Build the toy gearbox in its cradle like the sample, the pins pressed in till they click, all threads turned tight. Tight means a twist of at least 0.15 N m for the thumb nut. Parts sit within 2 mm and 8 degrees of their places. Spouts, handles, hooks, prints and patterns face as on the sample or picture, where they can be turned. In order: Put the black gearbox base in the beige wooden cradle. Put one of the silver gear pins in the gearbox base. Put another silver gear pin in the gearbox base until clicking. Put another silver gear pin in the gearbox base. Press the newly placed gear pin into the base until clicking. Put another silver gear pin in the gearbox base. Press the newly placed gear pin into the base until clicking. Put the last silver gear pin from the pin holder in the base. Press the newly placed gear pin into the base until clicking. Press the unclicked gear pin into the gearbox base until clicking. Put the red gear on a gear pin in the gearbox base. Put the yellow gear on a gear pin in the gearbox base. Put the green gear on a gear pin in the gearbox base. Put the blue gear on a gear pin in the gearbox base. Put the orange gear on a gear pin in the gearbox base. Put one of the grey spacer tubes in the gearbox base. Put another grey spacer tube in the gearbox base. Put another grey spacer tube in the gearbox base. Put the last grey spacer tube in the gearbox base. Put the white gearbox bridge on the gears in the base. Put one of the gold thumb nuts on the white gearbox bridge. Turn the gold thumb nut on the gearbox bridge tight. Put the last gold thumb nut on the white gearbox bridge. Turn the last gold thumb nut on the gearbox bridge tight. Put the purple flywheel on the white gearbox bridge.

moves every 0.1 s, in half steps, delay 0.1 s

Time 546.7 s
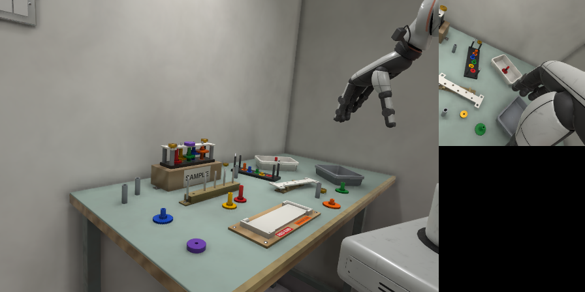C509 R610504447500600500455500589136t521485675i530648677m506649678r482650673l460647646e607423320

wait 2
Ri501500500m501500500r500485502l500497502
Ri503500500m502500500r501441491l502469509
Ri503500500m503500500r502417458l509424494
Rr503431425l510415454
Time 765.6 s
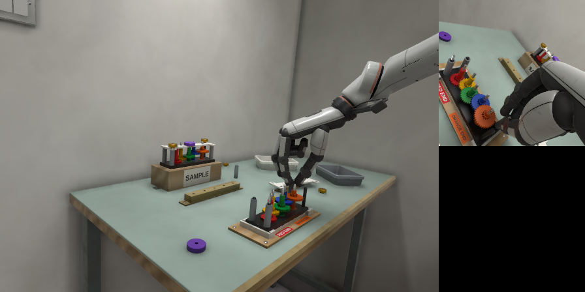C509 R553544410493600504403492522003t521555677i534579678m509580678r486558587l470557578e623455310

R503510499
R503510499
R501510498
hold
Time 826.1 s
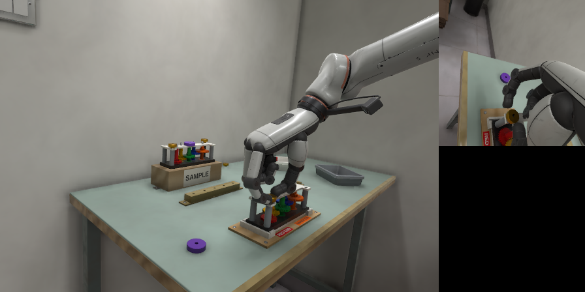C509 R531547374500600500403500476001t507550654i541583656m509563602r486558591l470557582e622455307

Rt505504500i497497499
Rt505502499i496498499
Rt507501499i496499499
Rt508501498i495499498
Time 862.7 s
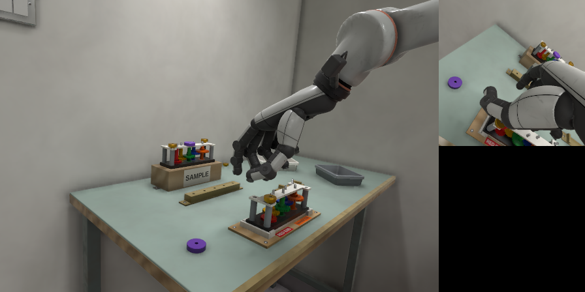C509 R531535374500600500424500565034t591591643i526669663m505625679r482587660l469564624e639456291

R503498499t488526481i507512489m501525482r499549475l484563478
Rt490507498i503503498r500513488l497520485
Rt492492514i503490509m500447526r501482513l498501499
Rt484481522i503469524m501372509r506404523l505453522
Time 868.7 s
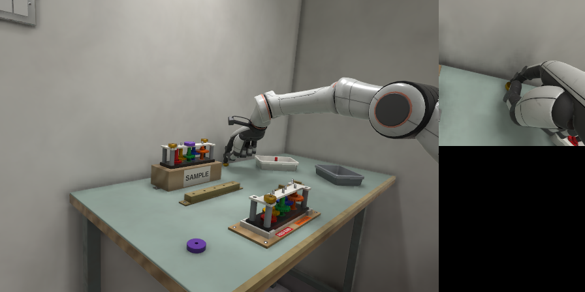C509 R523561497497599510471490595000t547610634i541656672m508557591r486553583l469553577e590497370

R508498488
R513498478
R517498470
R518500469i499499501
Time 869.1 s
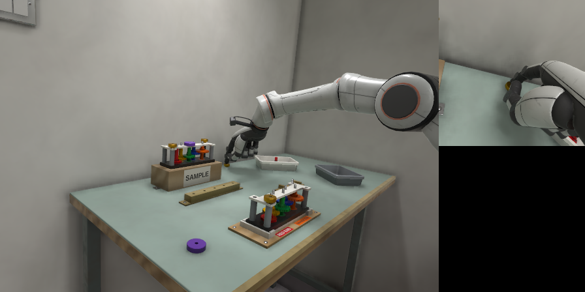C509 R525561495497599510471489595000t547610634i541657672m508557591r486553583l469553577e591494368

R519500467
R518498469i499498501
R516500468
R517500466
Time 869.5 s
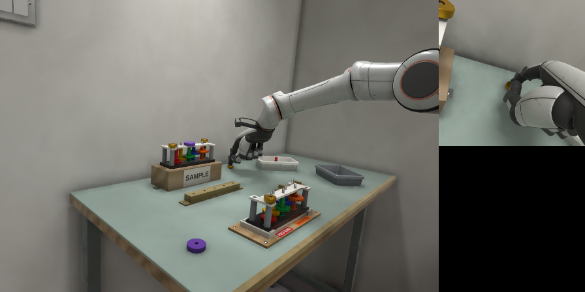C509 R528561488496599511471489595000t547610634i540657672m508557591r486553583l469553577e594485362

R518500469i500498501
R518500469
R518500469
R519498467i500497501
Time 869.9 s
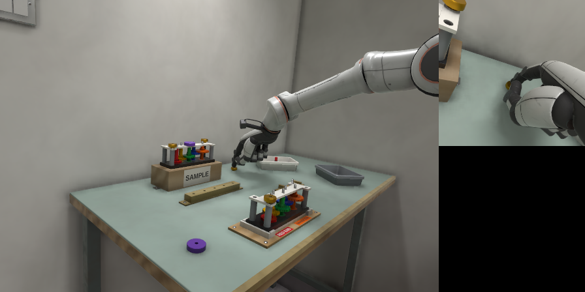C509 R532562482496599511471489595000t547610634i540657672m508557591r486553583l469553577e597478356

R519500467
R518500469i501497501
R518500469
R518500469498500499500i500497501
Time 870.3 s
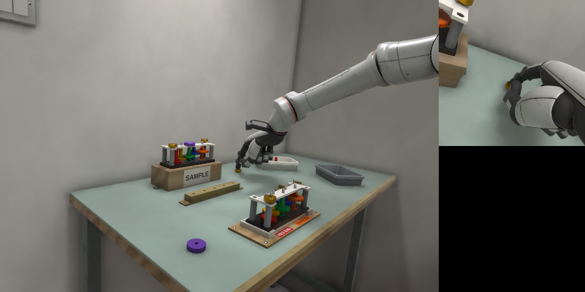C509 R535562475496599511471489595000t547610634i541656672m508557591r486553583l469553577e600473351

R518500469
R516500468i499497501
R514500471
R514500476
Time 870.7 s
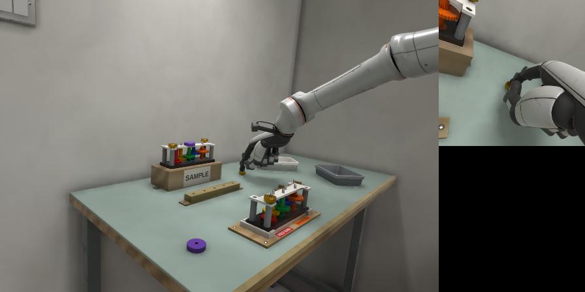C509 R539562468496599511471488595000t547610634i541656672m508557591r486553583l469553577e603469345

R510500485
hold
hold
R501488498500500500500
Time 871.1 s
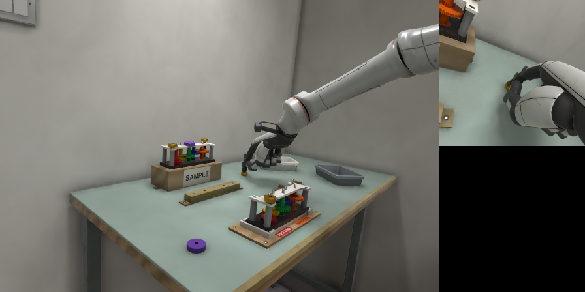C509 R540561466496599511471489595000t547610634i541656673m508557591r486553584l469553577e604467343

R501478498498500499500
R501468498i500499500
R500464500i500502499
R502466501
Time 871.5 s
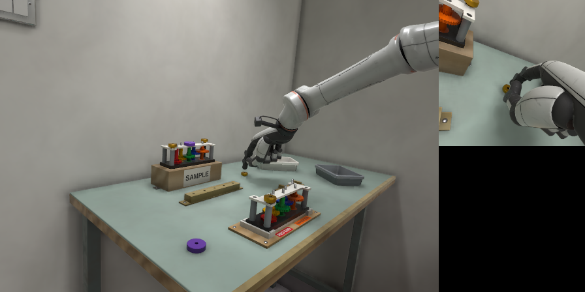C509 R540557466497599510471489595000t547610634i541653673m508557591r486553584l469553577e604467342

R503476499
R503486499i500501500
hold
hold
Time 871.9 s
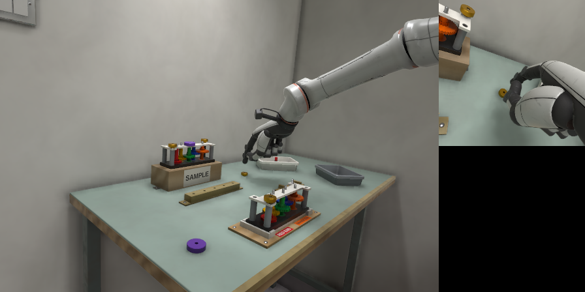C509 R540553466497599510471490595000t547610634i541656672m508557591r486553583l469553577e605466341

hold
Rt500498504i499500500
Rt498479523i494498502m500500502
Rt491445541i488496503m500501507r500500502l500501501
Rt484405540i488493504m501501508r500501505l501501504
Rt480400518i489494502m501503511r500503509
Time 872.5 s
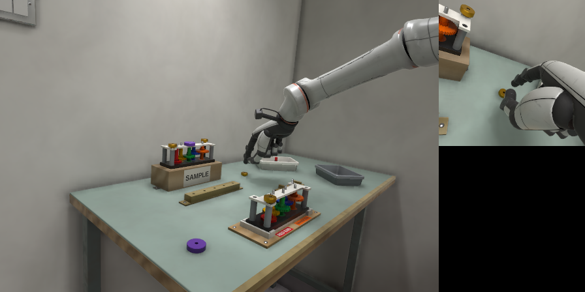C509 R540553466497599510471490595000t545588658i534655674m508558594r486553584l469553577e605466341

Rt483434501i492496501l501502506
Rt490466494m500503506
Rm500502502r500501502l501501502
Rl501500501
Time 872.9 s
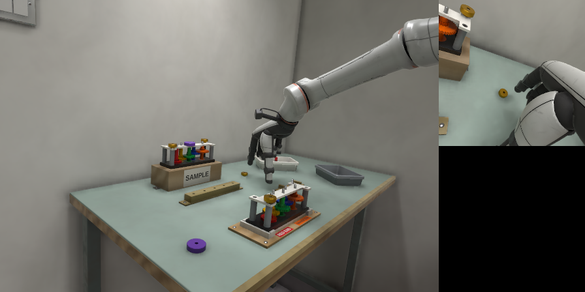C509 R540553466497599510471490595094t523490677i522649676m509561605r486556593l470555584e605466341

R500496500t499507501i499495502
R496492507500496500500t500514501i500489502
R489492522496490498500t500515501
R482498540492484498500t500511500i500489500
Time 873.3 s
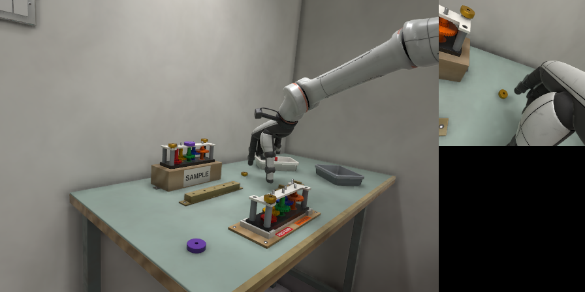C509 R539553467497599510470490595088t522493677i521642678m509562605r486557594l470555585e605466342

R476506553492478498500t499511500i500489500
R474506558492476498500t500512500i500489500
R474506554492478498500t500512500i500488500
R480510546495482497500t500510500i500489500
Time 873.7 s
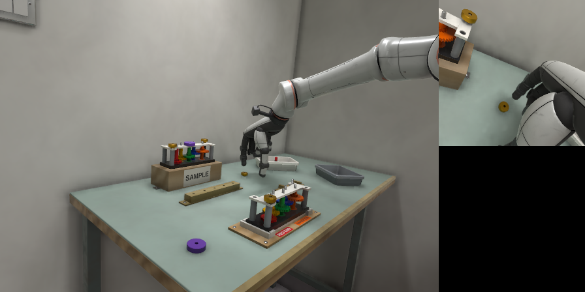C509 R534554477499600503456497590065t521509677i521628678m509562605r486557594l470555585e600476355

R488514530498488499500t500508498i500489499
R493518514499492502500t500508493i500488491
R497514505t500509486i500488484
R502506501t500507486i502489481
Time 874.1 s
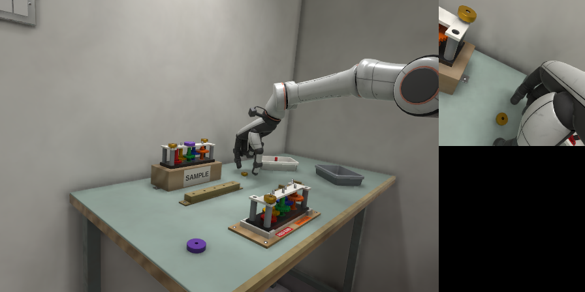C509 R531557484501600499447501585044t522521674i522611675m509562605r486557594l470555585e597487365

Rt500503492i502490488
Rt502506491i502490495
Rt502511493
Rt500501498i500499499
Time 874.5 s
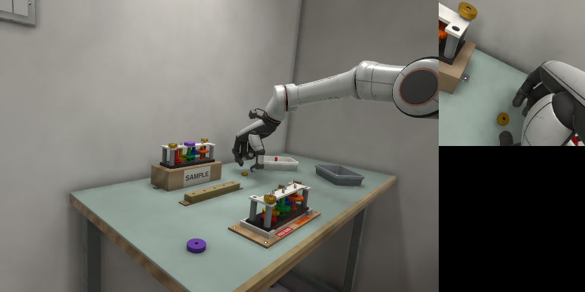C509 R531558484500600499447501585028t522530660i524596657m509562605r486557594l470555585e597487365

Rt500505498i501495497m500500498r499501498l500501498
Rt500497499i500498500m499500500r499500500l500501500
Rt501504498m500500501r500500501l500500501
Rt500499499i499507501l500499501
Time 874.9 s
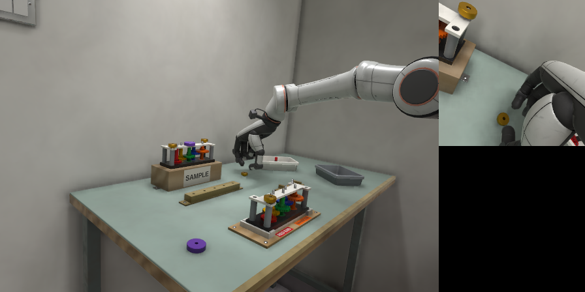C509 R531558484500600499447500585019t523536655i525591655m509562604r486557593l470556584e597487365

Ri499506500
Rt500499500
hold
hold
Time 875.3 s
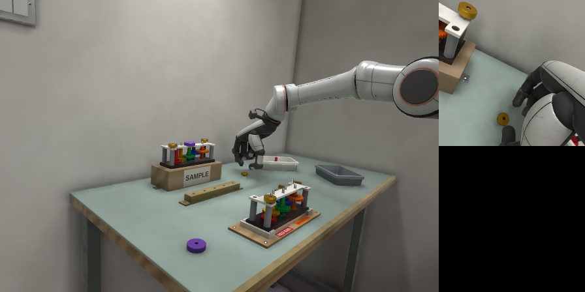C509 R531558484500600499447500585023t523535654i524598656m509562606r486557594l469555585e597487365

hold
Rt501506500i501495500
hold
Ri501495500
Rt500504499i500497499m500500498r500500498l501500499
Rt500498500i500499500m499500500r499500500l501500500
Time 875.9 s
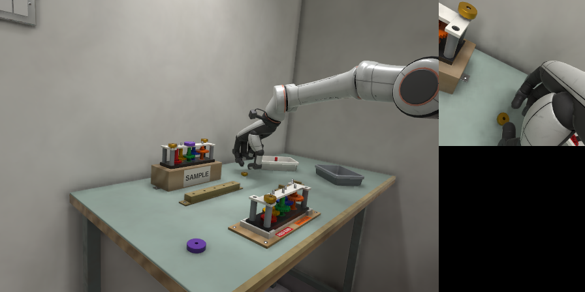C509 R531558484500600499447500585015t524541654i525593656m509562606r486557594l469555585e597487365

Rt500499500i500497499m500500499
Rt500504498i501492497m500500497r500501497l500501497
Rt500501500i500500501m500500501r501500500l500501500
R501500498m500500502r500500501l500500501
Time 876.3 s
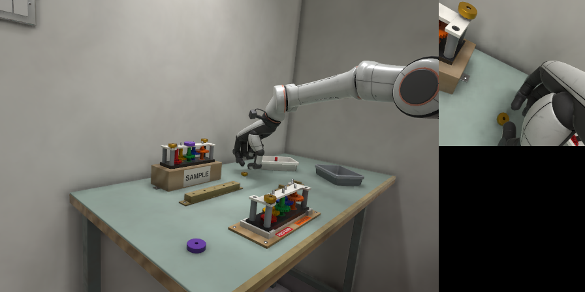C509 R531558484500600499447500585010t524543653i525588655m509562603r486557592l470556583e597487365

R500504500i499504502
R498508499
R498508499
R498508499
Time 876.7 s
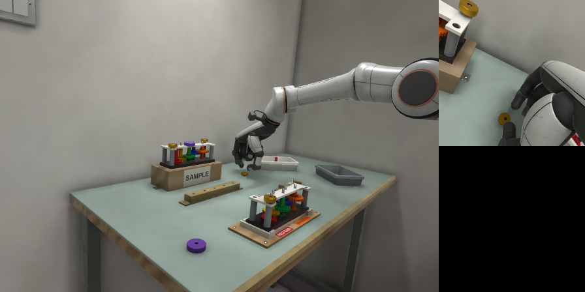C509 R530560484500600499447501585014t524542654i524592657m509562605r486557594l469555585e597488366

R500508500
R500508500
R501506498
R501508498
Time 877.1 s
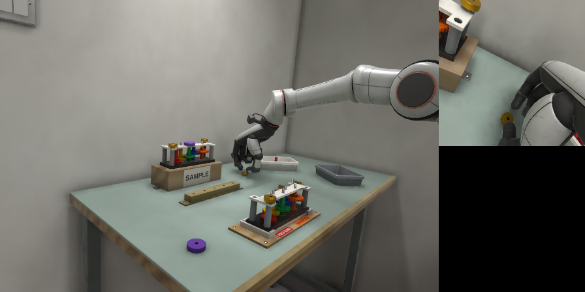C509 R530562485500600499447501585014t524541654i524592657m509562605r486557594l469555585e596488366

R501508498
R501508498
R503508499
R503508499
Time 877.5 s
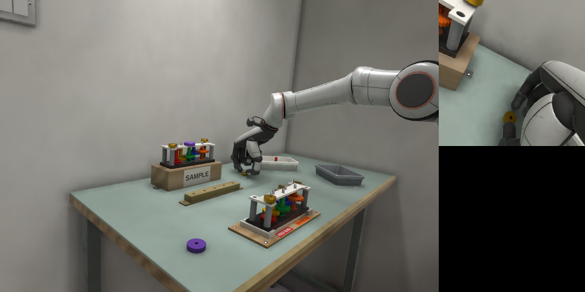C509 R530564485500600499447501585014t524541654i524592657m509562605r486557594l469555585e596489366

R503508499
R501508498
R501510498
R501496498i500501500
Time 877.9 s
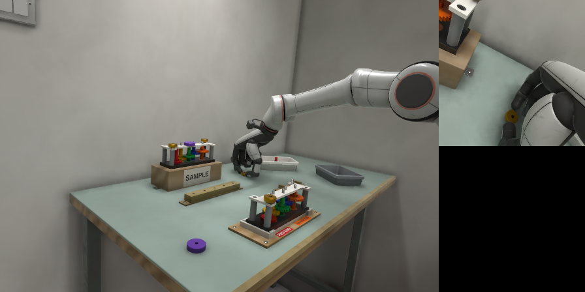C509 R530566485500600500447500585014t524541654i524591656m509562605r486557594l469555585e596489366

R502496496
hold
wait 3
Rt500504500i500496500
Rt500505500i500495500
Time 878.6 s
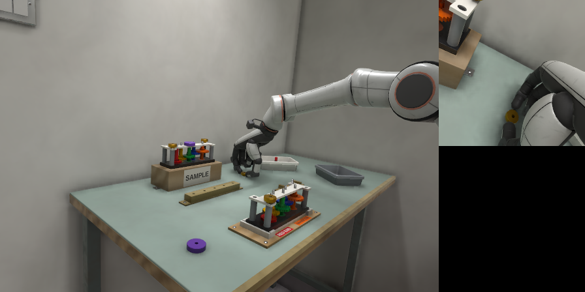C509 R530566485500600499447500585014t524541654i525592656m509562605r486557594l469555585e596489366

hold
Ri501495500
Rt500497500i500499500
Rt500500499i500498499m500500498r500500498l501500498
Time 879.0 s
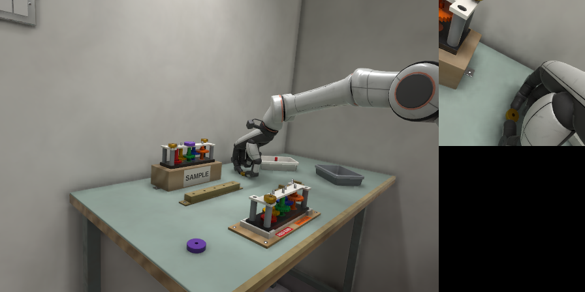C509 R530566485500600499447500585008t524545654i525588657m509562605r486557594l469555585e596489366

R504492497t500502499m500499495r500500496l501501496
R504476497t501504499i501496498r500500496
R504462491503496499500m500500495r500500496l501501496
R507462477503488499500m500500495r500500496l501501497
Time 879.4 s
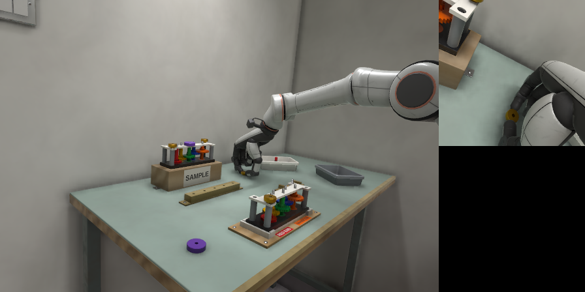C509 R530564484500600499447501585007t524545654i525587656m509561601r486557590l470556582e596488366

R511468459500480500500i500497499r500501496l501501497
R519474443499474502500t500503499m500500496r500501496l500501497
R523474426499466502500m500501496r500501496l500501497
R525474421498462499500
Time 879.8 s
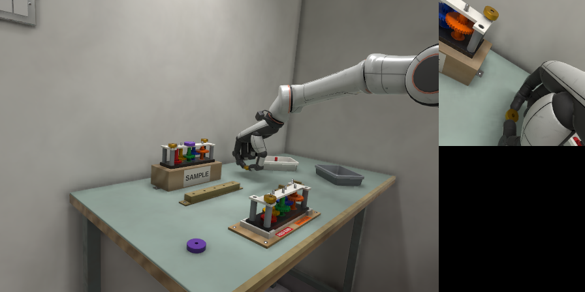C509 R532558476500600501436500576007t525545654i525586656m509561596r486558586l470558578e600480360

R523474420498462499500i501496499m500502498r500502498l500501498
R523474420497462501500
R525474421497462501500
R525474421496462500500m500500499r499501499
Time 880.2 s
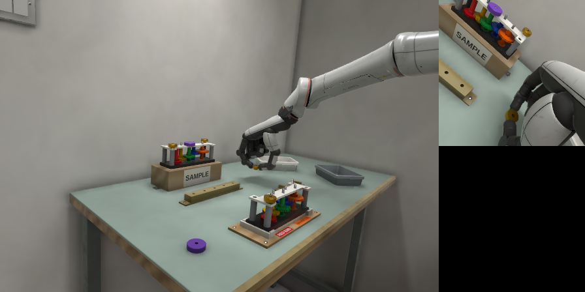C509 R537552460500600502417499556008t525545654i525586656m509563592r486559582l469559575e606471350

R523474420496462500500
R523474420496460500500
R523474420497460501500
R523474420497462501500
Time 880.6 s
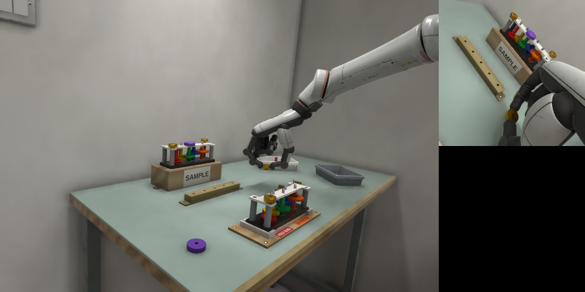C509 R542547443500600502404500529008t525545654i526586656m509563591r485560582l469559574e611465341

R523474420496462498500
R523474420496462498500
R523476422496462498500
R522478428496466498500
